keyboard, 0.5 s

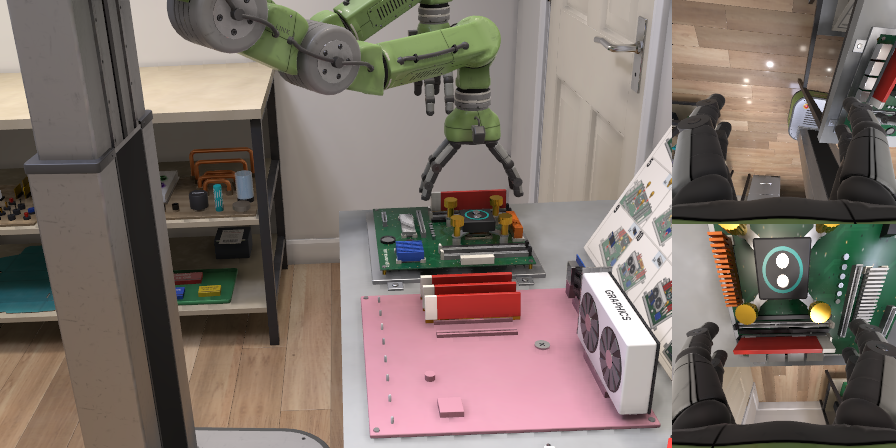R 213 522 1299, 0 100 -3, -100 0 -1, 126, tips 18 -80 143, 18 80 143, -18 80 143, -18 -80 143. L 173 420 1534, 0 100 0, 6 0 -100, 126, tips 18 74 147, 18 -74 147, -18 -74 147, -18 74 147. Base. Camera 588, -2 41 91, 100 4 0

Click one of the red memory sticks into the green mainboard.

R> r15 w2 k11
